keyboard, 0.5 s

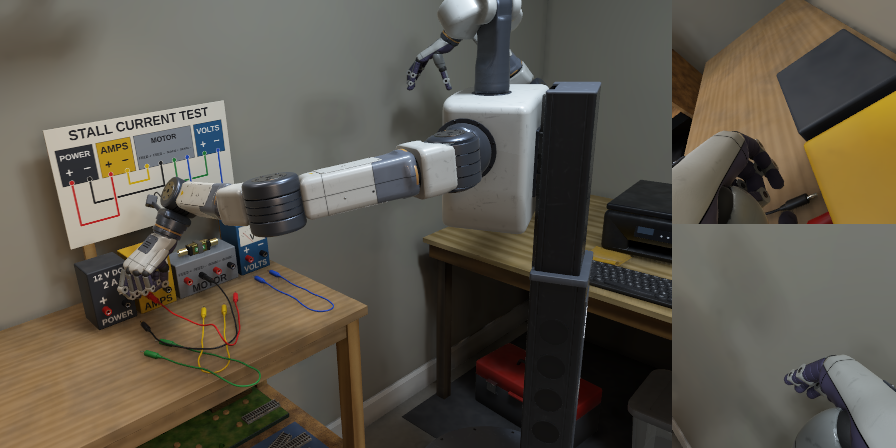R 261 243 1769, 0 100 0, -90 0 44, 96, tips 15 -12 123, 21 106 124, 4 106 125, -13 107 122, -28 104 102. L -428 551 1104, -4 100 4, 69 0 73, 12, tips 17 -28 107, 17 -66 108, 6 -43 73, -10 -40 62, -21 -38 57. Base. Camera 614, -2 35 94, 100 6 0

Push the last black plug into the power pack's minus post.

L> a3 f50 s20 i1 e7 j2 x1 ring 0 0 2 little -1 0 2
